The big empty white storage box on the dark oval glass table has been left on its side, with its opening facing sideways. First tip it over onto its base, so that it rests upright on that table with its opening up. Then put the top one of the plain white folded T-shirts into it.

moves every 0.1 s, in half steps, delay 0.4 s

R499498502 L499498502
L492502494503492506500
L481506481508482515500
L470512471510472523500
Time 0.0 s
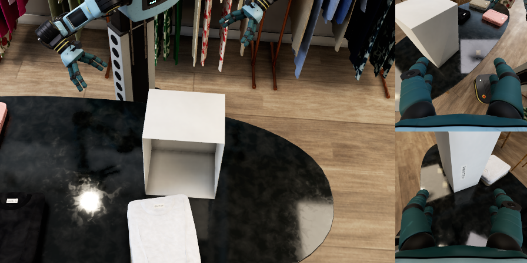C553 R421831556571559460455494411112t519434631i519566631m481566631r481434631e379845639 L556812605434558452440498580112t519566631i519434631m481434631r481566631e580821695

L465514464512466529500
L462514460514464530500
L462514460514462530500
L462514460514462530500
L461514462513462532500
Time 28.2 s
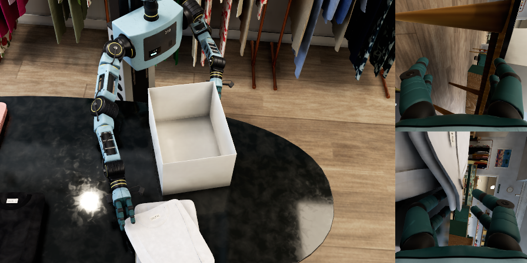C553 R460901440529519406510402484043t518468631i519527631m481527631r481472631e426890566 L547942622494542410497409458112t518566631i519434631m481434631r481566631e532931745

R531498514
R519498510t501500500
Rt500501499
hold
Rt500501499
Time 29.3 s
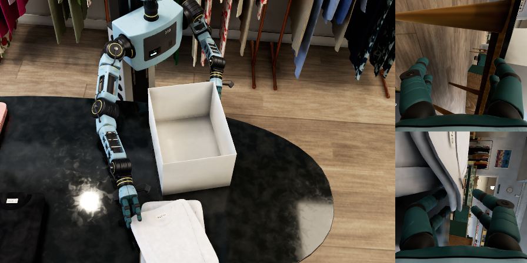C553 R466900442528519406511402484043t518468631i519527631m481527631r481472631e426893567 L547942622494542410497409458112t518566631i519434631m481434631r481566631e532931745

Rt500505500i500495500m500495500r500506500
Rt500505500i500495500m500495500r500506500
Rt500505500m500495500r500506500
Rt500505500i500495500m500495500r500506500
Rt500504500i500495500m500499500r500501499
Rt500504500i500501500
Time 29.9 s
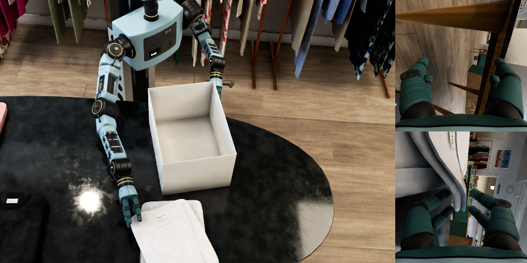C553 R466900442529519406510402484031t518474631i519521631m481521631r481479631e426893567 L547942622494542410497409458112t518566631i519434631m481434631r481566631e532931745

R501498503t500505500i500501500r500501499
Rt500506498i500489496m500488496r500514496
Rt500515493i500471486m500471486r500529487
Rt500524487i500459475m500459475r500540476
Rt500525487i500460474m500459474r500540474
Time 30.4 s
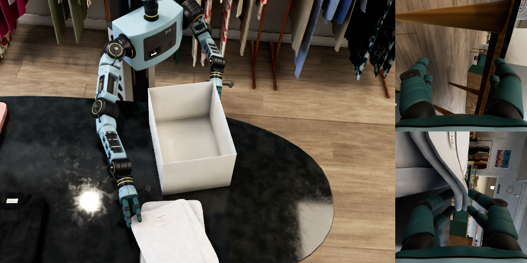C553 R466900442528519406510402484022t518480631i519519631m481519632r481480631e426893567 L547942622494542410497409458112t518566631i519434631m481434631r481566631e532931745

R500496504m500461474
Rr500540474
hold
hold
R488494505509500505500
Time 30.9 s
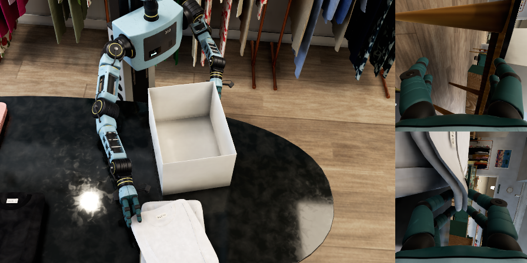C553 R466900442528519406511402484017t518482630i519516631m481516631r481483631e426893567 L547942622494542410497409458112t518566631i519434631m481434631r481566631e532931745

R475494505518500509500
R465492507526500511500
R460492508529500513500
R458494507531500514500
R459496506528500515500
R470498505521500511500i500462476m500463477r500541473
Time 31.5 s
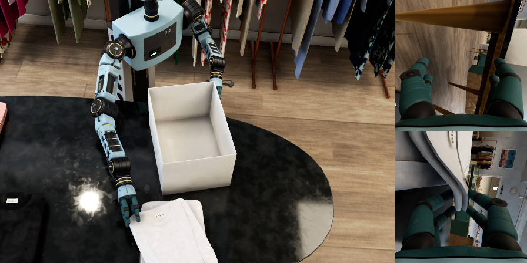C553 R463900442527527408514404477017t519482630i519516630m481516630r481483631e425890566 L548942622494542410497409458112t518566631i519434631m481434631r481566631e532931745

hold
hold
hold
Rr500542471
hold
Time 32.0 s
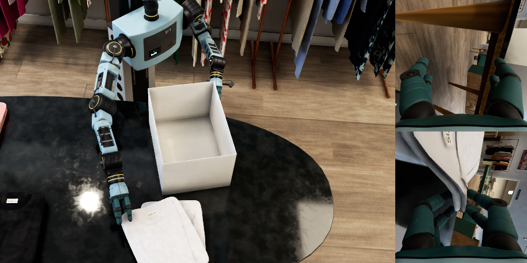C553 R457899443525542413521410462017t519482630i519515630m481515630r481482631e424884565 L547942622494542410497409458112t518566631i519434631m481434631r481566631e532931745

R496504503503502504500t500513495i500479491m500480491r500524489
Rt500499500i500499500m500499500r500499500
Rt500498500i500502500m500502500r500498500
Rt500496500i500504500m500504500r500497500
Rt500493500i500509500m500510500r500493499
Rt500491501i500510501m500511501r500493499
Rt500494501i500507501m500508501r500495500
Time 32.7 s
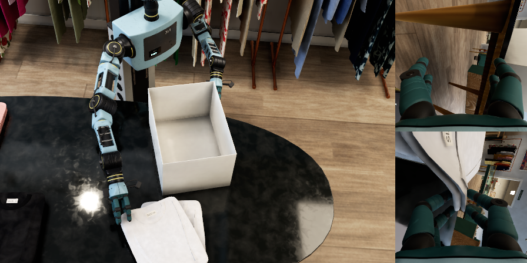C553 R456899443525544413521410461020t519481630i519517630m481515630r481480632e425884565 L547942622494542410497409458112t518566631i519434631m481434631r481566631e532931745

R500496504t500499501r500498500
hold
hold
R506496505m500501500
R517496511
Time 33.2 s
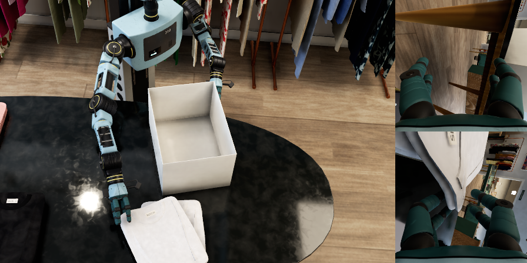C553 R456900443524544414522411460038t519472631i519526631m481526631r481472631e425884565 L547942622494542410497409458112t518566631i519434631m481434631r481566631e532931745

R527496514
R532498517e495504502
R527498517
hold
hold
hold
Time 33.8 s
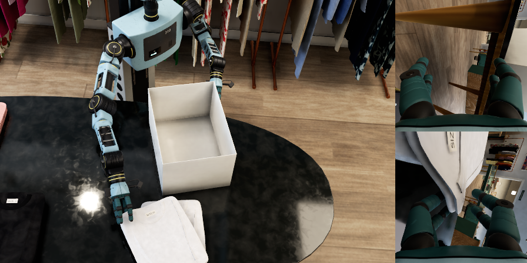C553 R459900444524545414522411460037t519473632i519527631m481527631r481472632e424885565 L547942622494542410497409458112t518566631i519434631m481434631r481566631e532931745

hold
hold
Rt499506500i500495500m500495500r500506500
hold
Rt500506500i500495500m500495500r500506500
Rt500506499i500495500m500495500r500506499
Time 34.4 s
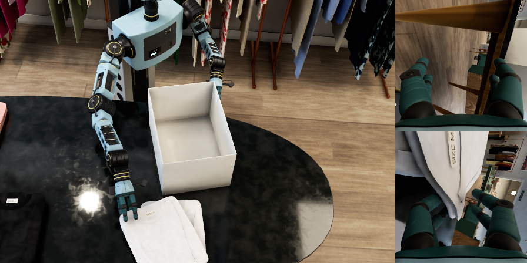C553 R461900446524544414522411460037t519473632i519527631m481527631r481472632e423885565 L547942622494542410497409458112t518566631i519434631m481434631r481566631e532931745

Rt500506500i500495500m500495500r500506500
Rt500506500i500495500m500495500r500506500
Rt500500499i500499500m500495500r500505500
Rt500506498i500491497m500493498r500508497
Rt500516493i500475489m500477490r500523489
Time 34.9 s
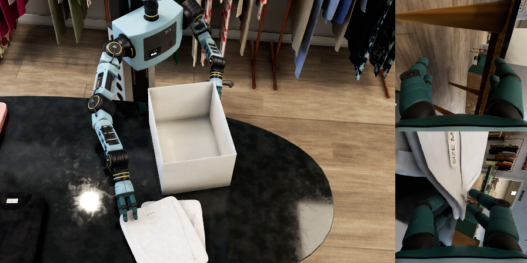C553 R461900446524544414522411460022t519482631i519520631m481520631r481480631e423885565 L547942622494542410497409458112t518566631i519434631m481434631r481566631e532931745

Rt500526487i500463478m500464479r500536478
Rt500527485i500459474m500461475r500539475
hold
Rr500537476
hold
hold
